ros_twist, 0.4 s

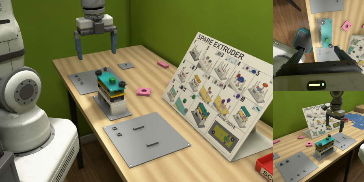R 362 -132 237, 1 0 -100, 58 -81 1, 110. Base. Camera -485 -404 568, 87 14 -48, 16 -99 0

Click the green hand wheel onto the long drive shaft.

finished: true
